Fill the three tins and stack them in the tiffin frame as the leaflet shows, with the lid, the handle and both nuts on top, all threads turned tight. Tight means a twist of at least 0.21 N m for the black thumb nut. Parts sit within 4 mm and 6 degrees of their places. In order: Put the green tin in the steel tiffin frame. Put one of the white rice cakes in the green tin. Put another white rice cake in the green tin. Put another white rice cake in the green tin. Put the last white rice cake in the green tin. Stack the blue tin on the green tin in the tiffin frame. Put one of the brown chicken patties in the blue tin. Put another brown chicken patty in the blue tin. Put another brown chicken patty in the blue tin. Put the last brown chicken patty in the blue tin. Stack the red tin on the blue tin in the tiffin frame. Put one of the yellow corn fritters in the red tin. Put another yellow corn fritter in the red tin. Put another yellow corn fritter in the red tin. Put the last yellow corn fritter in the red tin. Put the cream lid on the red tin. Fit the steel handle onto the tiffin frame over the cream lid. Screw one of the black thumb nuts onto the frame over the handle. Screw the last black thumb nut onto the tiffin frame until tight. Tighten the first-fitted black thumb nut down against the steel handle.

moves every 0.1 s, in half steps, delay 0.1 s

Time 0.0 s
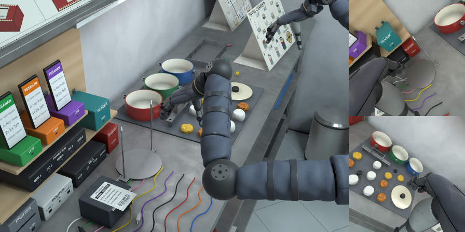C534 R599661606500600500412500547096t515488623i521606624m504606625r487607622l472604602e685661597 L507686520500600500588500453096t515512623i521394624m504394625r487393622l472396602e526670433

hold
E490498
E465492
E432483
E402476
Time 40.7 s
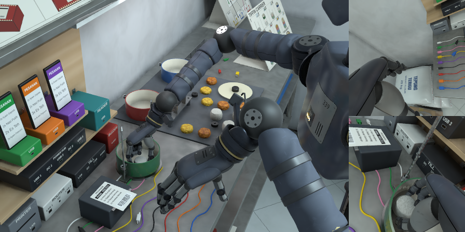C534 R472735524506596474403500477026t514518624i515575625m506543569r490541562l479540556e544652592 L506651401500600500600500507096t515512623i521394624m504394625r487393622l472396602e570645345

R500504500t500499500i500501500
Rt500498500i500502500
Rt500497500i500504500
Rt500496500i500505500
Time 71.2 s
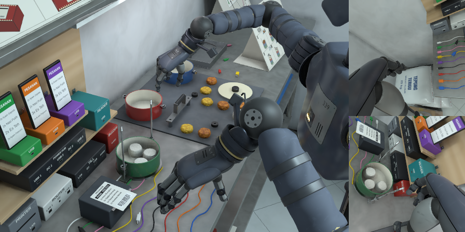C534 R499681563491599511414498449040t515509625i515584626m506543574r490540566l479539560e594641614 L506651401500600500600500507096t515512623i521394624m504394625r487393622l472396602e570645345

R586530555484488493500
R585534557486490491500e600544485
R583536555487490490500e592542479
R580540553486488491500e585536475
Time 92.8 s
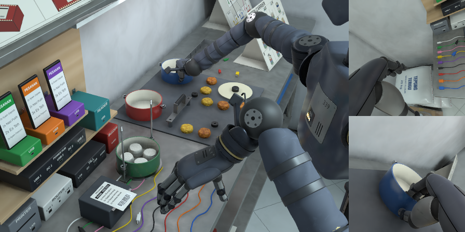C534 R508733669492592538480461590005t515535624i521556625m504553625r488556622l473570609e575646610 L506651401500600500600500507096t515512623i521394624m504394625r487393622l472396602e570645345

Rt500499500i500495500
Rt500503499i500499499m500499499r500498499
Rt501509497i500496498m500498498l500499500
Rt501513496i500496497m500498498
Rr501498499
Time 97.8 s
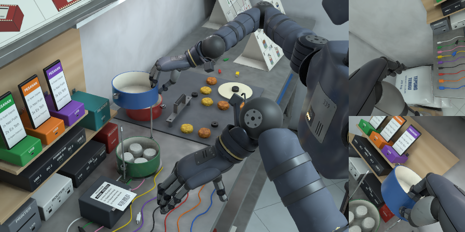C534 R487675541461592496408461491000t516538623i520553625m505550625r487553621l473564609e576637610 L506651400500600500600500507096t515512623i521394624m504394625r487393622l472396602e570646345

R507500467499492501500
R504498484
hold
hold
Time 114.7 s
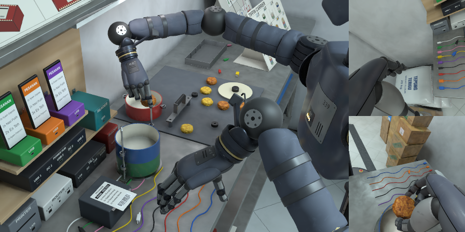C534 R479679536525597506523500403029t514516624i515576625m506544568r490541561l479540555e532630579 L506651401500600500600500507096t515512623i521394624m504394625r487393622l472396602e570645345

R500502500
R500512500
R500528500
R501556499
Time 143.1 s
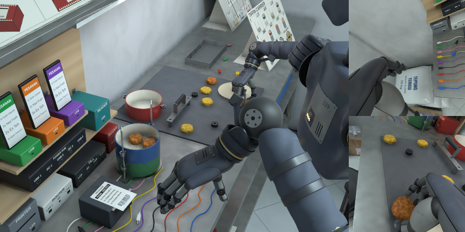C534 R577738627519594471415500447033t515513625i515579625m506544573r490540565l479540559e633667600 L506651401500600500600500507096t515512623i521394624m504394625r487393622l472396602e570645345

R500504500t500499500m500500501r500500501
Rt500498500
Rt500504500i500495500
Rt500505500i500495500
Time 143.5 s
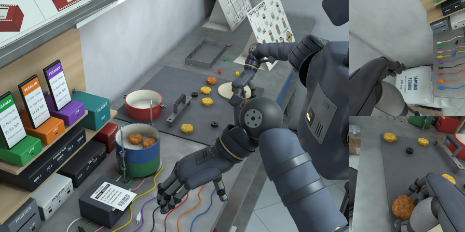C534 R577739627519594471415500447034t515513624i515581625m506544574r490540566l479539559e633667600 L506651401500600500600500507096t515512623i521394624m504394625r487393622l472396602e570645345

Rt500505500i500495500
Rt500501500i500499500
Rt500504500i500495500m500500498r500500498l500500499
Rm500500497r500500497l500500498
Rt500505499m500500497l500500497
Rt500505499i501495499m500500497r500500497
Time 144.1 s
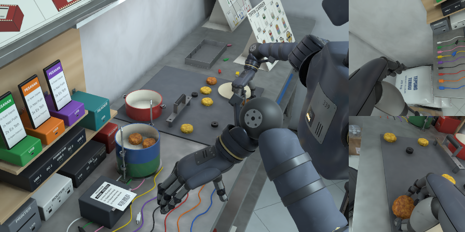C534 R577739627519594471415500447030t515516625i515577626m506544571r491540564l479540557e633667600 L506651401500600500600500507096t515512623i521394624m504394625r487393622l472396602e570645345

Rl500500498
Rm500500498r499501498
hold
R500498500
R500492500
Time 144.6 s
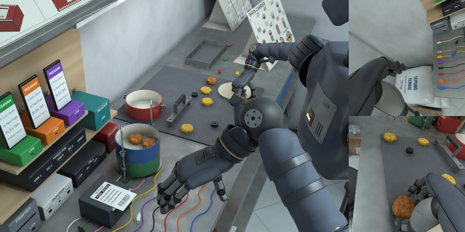C534 R577739627519594471415500447029t515516624i515576625m506544569r490541561l479540555e633667600 L506651401500600500600500507096t515512623i521394624m504394625r487393622l472396602e570645345

R500484500
R500476500
R500470500
R501466499
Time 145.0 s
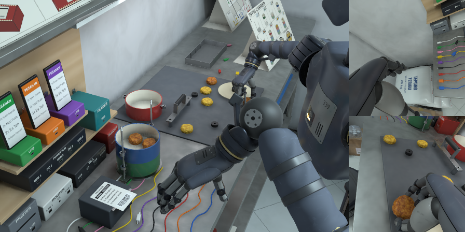C534 R577735627519594471415500447029t515516624i515576625m506544568r490541561l479540555e635665600 L506651401500600500600500507096t515512623i521394624m504394625r487393622l472396602e570645345

R500466500
R500472500
R500480500
R500490500
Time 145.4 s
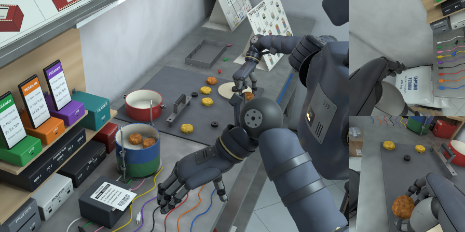C534 R577728627519594471415500447029t515516624i515576625m506544568r490541561l479540555e637663600 L506651401500600500600500507096t515512623i521394624m504394625r487393622l472396602e570645345

hold
hold
R499486499
R494472497500502500500
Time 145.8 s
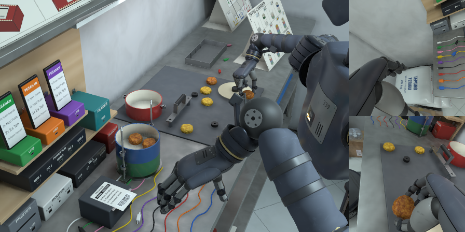C534 R577727627519594471415500447029t515516624i515576625m506544568r490541561l479540555e637662600 L506651401500600500600500507096t515512623i521394624m504394625r487393622l472396602e570645345

R483452494500506500500
R467436490500510500500
R448430481500516500500e504490501
R431434476500520500500
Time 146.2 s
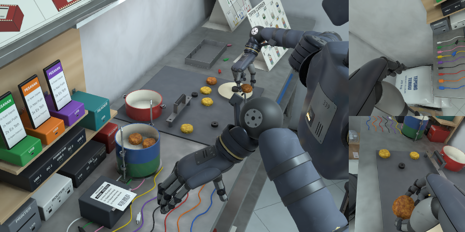C534 R572716625517594470412500452029t515516624i515576625m506544568r490541561l479540555e638659600 L506651401500600500600500507096t515512623i521394624m504394625r487393622l472396602e570645345

R424436474499522501500
R424438472499524501500
R424440469500526500500t501505500i500496500
R424442469500526500500
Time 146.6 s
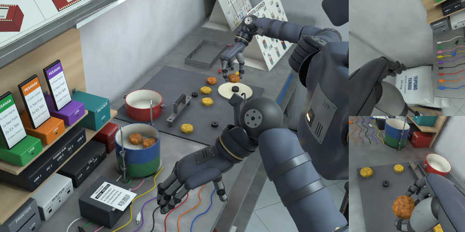C534 R555702619511594467405500468029t515516624i515576625m506544568r490541561l479540555e637656602 L506651401500600500600500507096t515512623i521394624m504394625r487393622l472396602e570645345

R424444466500526500500
R424444463499526501500e479488513
R422446462499528501500e475488514
R421448460500530500500e469482517
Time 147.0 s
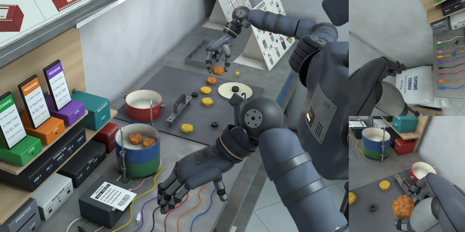C534 R538689611505594466401500487029t515516624i515577626m506544568r490541561l479540555e632652606 L506651401500600500600500507096t515512623i521394624m504394625r487393622l472396602e570645345

R422452456500530500500e469478517
R422452453499530501500e459476518
R422456450499530501500e456476518
R422460447501532501500e448476518
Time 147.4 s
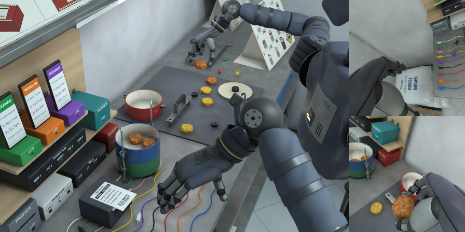C534 R520679602497594465400500510029t515516624i515577626m506544568r490541561l479540555e622647610 L506651401500600500600500507096t515512623i521394624m504394625r487393622l472396602e570645345

R424464443500534500500e439474518
R424466440500534500500e432476517
R424472438500536500500e419482513
R427474435499536501500
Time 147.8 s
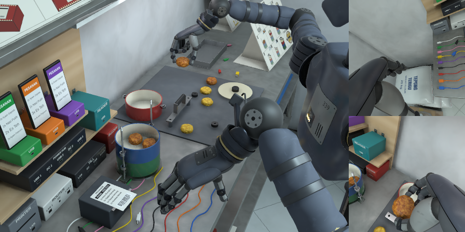C534 R503671589489594468406500534029t516516624i515577626m506544568r490541561l479540555e607642613 L506651401500600500600500507096t515512623i521394624m504394625r487393622l472396602e570645345

R429482432499536501500
R434488431500536500500
R435492426500536500500
R437498425500536500500
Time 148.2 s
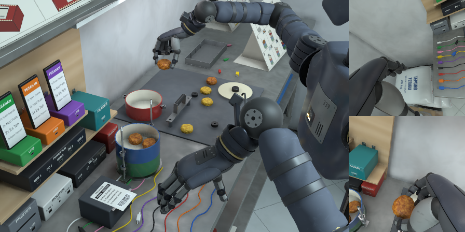C534 R487668575480594472418500558029t516516624i515577626m506544568r490541561l479540555e584636612 L506651401500600500600500507096t515512623i521394624m504394625r487393622l472396602e570645345

R441502423500536500500
R445508422500536500500
R449514421500536500500
R451520419500536500500e388482433
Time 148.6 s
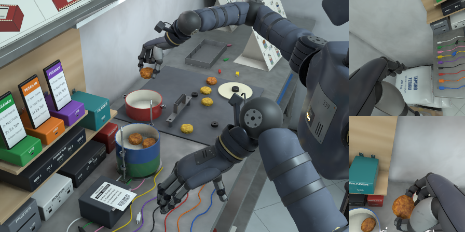C534 R474669558474594478437500577029t516516624i515577626m506544568r490541561l479540555e558633603 L506651401500600500600500507096t515512623i521394624m504394625r487393622l472396602e570645345

R454524416500536500500e391488422
R456526416501534501500e401498418
R465528425501530501500e418502421
R473526439500526500500
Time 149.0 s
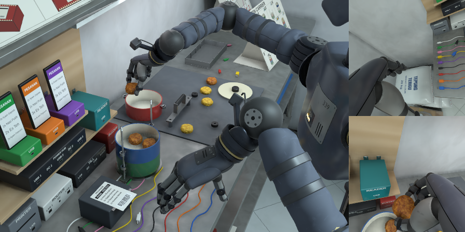C534 R464674540469594486459500591029t516516624i515577626m506544568r490541561l479540555e537631586 L506651400500600500600500507096t515512623i521394624m504394625r487393622l472396602e570645345

R480522452500520500500
R486516463500514500500
R494510480500508500500
hold
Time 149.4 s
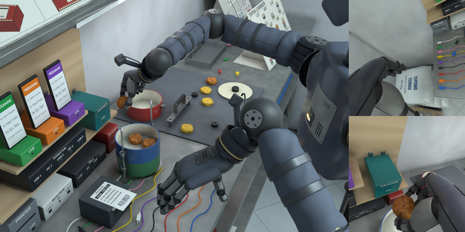C534 R460679530467594491472500596029t516516624i515577626m506544568r490541561l479540555e529633576 L506651400500600500600500507096t515512623i521394624m504394625r487393622l472396602e570645345

hold
hold
R500498500
hold
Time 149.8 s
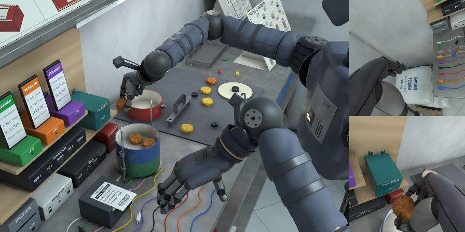C534 R460679530467594491473500596029t516516624i515577626m506544568r490541561l479540555e529633576 L506651401500600500600500507096t515512623i521394624m504394625r487393622l472396602e570645345

hold
R500498500
hold
hold
hold
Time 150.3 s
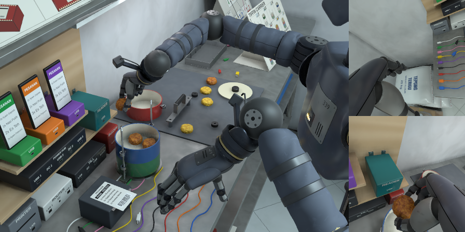C534 R460679530467594491472500596029t516516624i515577626m506544568r490541561l479540555e529633575 L506651401500600500600500507096t515512623i521394624m504394625r487393622l472396602e570645345

R500512500
R499530501
R500558503
R500580503e499530499
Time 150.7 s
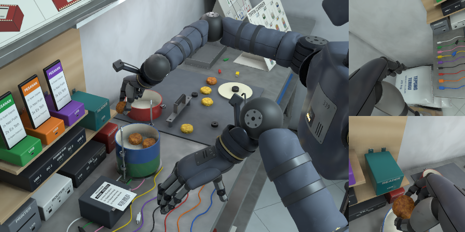C534 R460686530467594491472499596029t516516624i515577626m506544568r490541561l479540555e529636575 L506651400500600500600500507096t515512623i521394624m504394625r487393622l472396602e570645345

R500596503497500500500e500536500
R500602500t499505499e499544496
R503604500500500500500e496550487
R500596500e496546484
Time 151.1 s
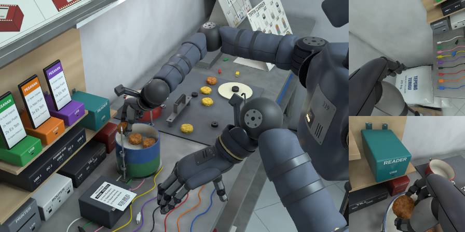C534 R459707531467594490472500596029t515516624i515577626m506544568r490541561l479540555e528645574 L506651401500600500600500507096t515512623i521394624m504394625r487393622l472396602e570645345

R501578501e499534490
R501554501
R500536500
R501526499t501503500
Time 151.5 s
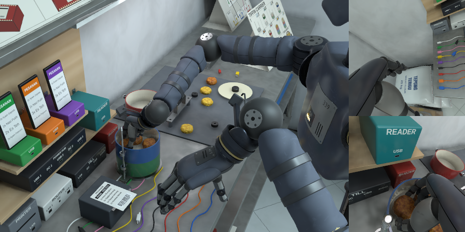C534 R459721531467594490472500596029t514516624i515577626m506544568r490541561l479540555e528652572 L506651401500600500600500507096t515512623i521394624m504394625r487393622l472396602e570645345

R501512499t500501500i500499500
Rt500499500i500501500
Rt500498500i500502500
Rt500497500i500503500
Rt500496500i500504500
Rt500495500i500506500m500500503r500500502l500500502
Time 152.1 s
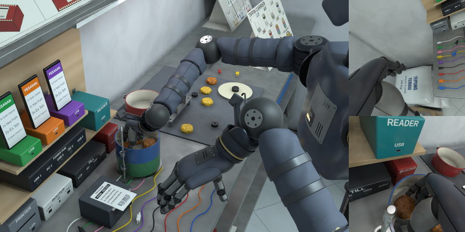C534 R460723531467594490472500596033t515513624i515580626m506544568r490541561l479540555e528653572 L506651401500600500600500507096t515512623i521394624m504394625r487393622l472396602e570645345

Ri500504500m500500504l500499502
Rm500500504r500500502l501499503
Rm500500503r500500502l500500502
Rr500500502l500500502
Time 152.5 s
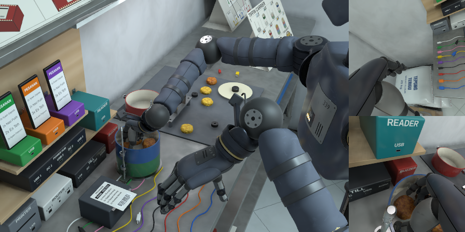C534 R460723531467594490472500596040t515509624i515584626m506543573r490541564l478539558e528653572 L506651401500600500600500507096t515512623i521394624m504394625r487393622l472396602e570645345

Rr500500502
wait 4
R501502501
hold
hold
hold
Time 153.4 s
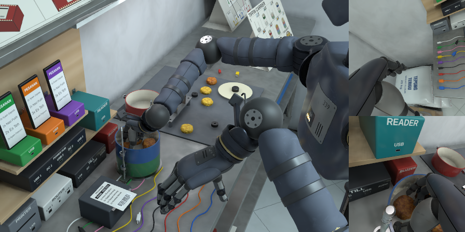C534 R460723531467594490472500596040t515509624i515584626m506544574r490541566l478539559e528653572 L506651401500600500600500507096t515512623i521394624m504394625r487393622l472396602e570645345

R500490500
R500478500
R500466500
R500458500
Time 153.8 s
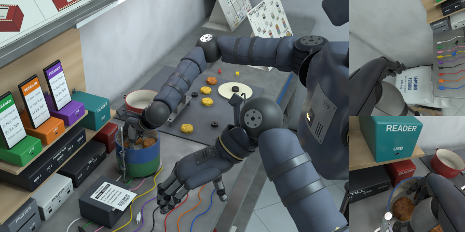C534 R460719531467594490472500596040t515509624i515584626m506544574r490541566l478539559e528651573 L506651400500600500600500507096t515512623i521394624m504394625r487393622l472396602e570645345

R500436500e500466508
R500414500e503454514
R501400501e503456511
R503396500e504454510 Le500500500
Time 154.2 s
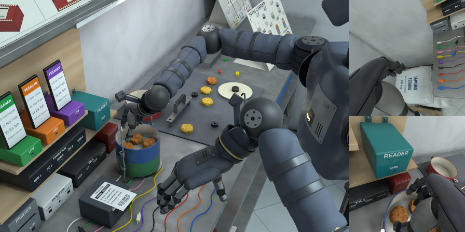C534 R460701531467594490472500596040t515509624i515584626m506544574r490541566l478539559e529643575 L506651400500600500600500507096t515512623i521394624m504394625r487393622l472396602e570645345

R501394504e504450507
R501402516e508454511
R508428548500504500500
R515458581500506497500
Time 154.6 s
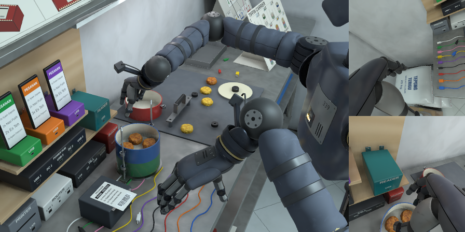C534 R461681535467594491474500596040t515509624i515584626m506544574r490541566l478539559e532634580 L506651400500600500600500507096t515512623i521394624m504394625r487393622l472396602e569646345

R520482602500508497500
R524496606500510500500
R525504605501510499500e556502557
R528506602500508497500e562496554
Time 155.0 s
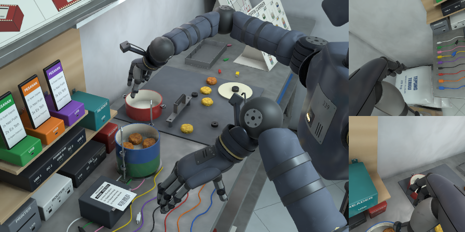C534 R466679558468594493480500598040t515509624i515584626m506544574r490541566l478539559e544634593 L506651401500600500600500507096t515512623i521394624m504394625r487393622l472396602e570645345

R531506599501508499500
R534508599501510499500
R535510600500510500500
R538514601500510497500
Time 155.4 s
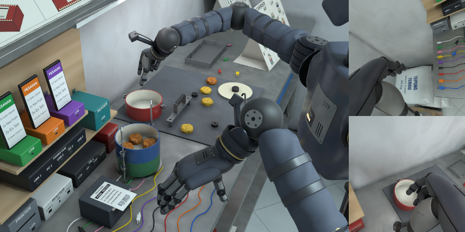C534 R473681580468595495487500599040t515509624i515584626m506544574r490541566l478539559e558635603 L506651400500600500600500507096t515512623i521394624m504394625r487393622l472396602e570646345

R541516598500508497500
R544516595501508499500
R548518593501510499500
R549520592500510500500
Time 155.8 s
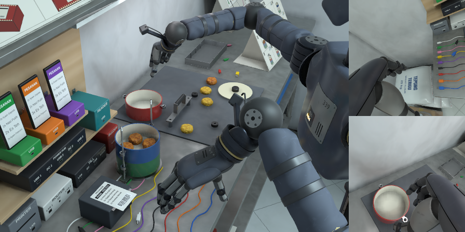C534 R482685602470595498493500600040t515509624i515584626m506544574r490541566l478539559e573637610 L506651401500600500600500507096t515512623i521394624m504394625r487393622l472396602e570646345

R551524591500510500500
R554526588501510499500
R555528586500510497500
R558528584500510497500
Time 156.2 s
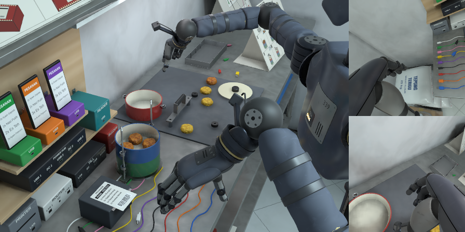C534 R494690622470595500501501600040t515509624i515584626m506544574r490541566l478539559e587639613 L506651401500600500600500507096t515512623i521394624m504394625r487393622l472396602e570646345

R559530582501508499500
R561532581500508500500
R563536578499510499500e554508500 Le500502500
R565536577500510497500
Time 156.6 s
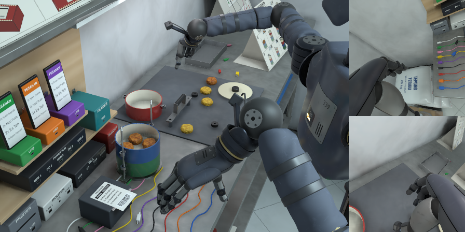C534 R508698639472596501508501600040t515509624i515584626m506544574r490541566l478539559e600639614 L506651401500600500600500507096t515512623i521394624m504394625r487393622l472396602e570646345

R565536574501508499500
R569538572501508499500
R571540571501510499500
R571542568500510500500
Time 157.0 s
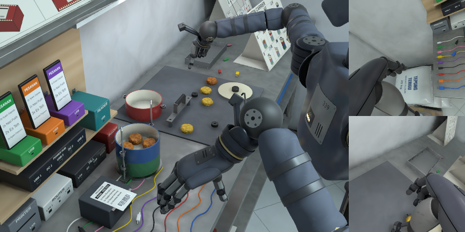C534 R522706656473596504514500599040t515509624i515584626m506544574r490541566l478539559e609639613 L506651401500600500600500507096t515512623i521394624m504394625r487393622l472396602e569646345

R571544565499508499500e530504496 Le500502500
R569542561500508497500
R562536551501508499500
R555532544501506499500
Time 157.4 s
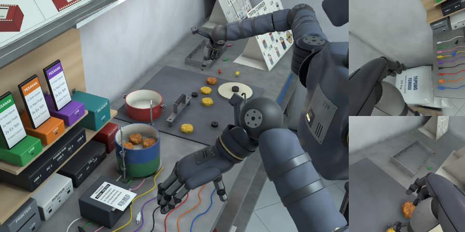C534 R537715669474597505520500598040t515509624i515584626m506544574r490541566l478539559e614639612 L506651401500600500600500507096t515512623i521394624m504394625r487393622l472396602e569646345

R542526534500504500500
R534520526500504500500
R520512514
hold
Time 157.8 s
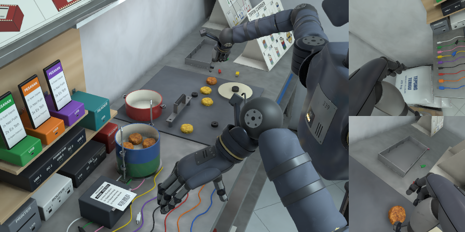C534 R545720675474597505522500597040t515509624i515584626m506544574r490541566l478539559e615639612 L506651401500600500600500507096t515512623i521394624m504394625r487393622l472396602e569646345

hold
hold
hold
R500510500
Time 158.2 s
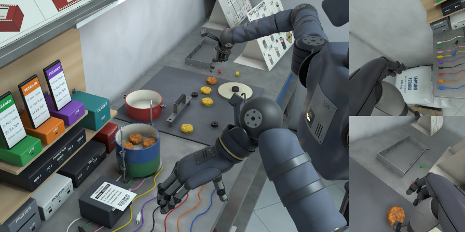C534 R545720675475597506523500597040t515509624i515584626m506544574r490541566l478539559e615639612 L506651401500600500600500507096t515512623i521394624m504394625r487393622l472396602e569646345

R500522500
R500542500
R501558499t500503500i500498500
R501562499500502500500t500505500i500496500m500500499l501500499
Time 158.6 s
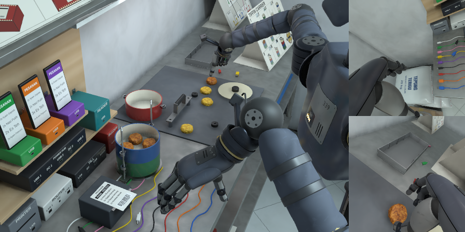C534 R545729675475597505522500597039t515509624i515584626m506544574r490541566l478539559e610640613 L506651401500600500600500507096t515512623i521394624m504394625r487393622l472396602e569646345

R500556500t500502500i500498500m500500501l501500500
R500540500t500504500i500497500m500500499
R501526499t500499500i500501500m500500501
R501512499t500499500i500501500
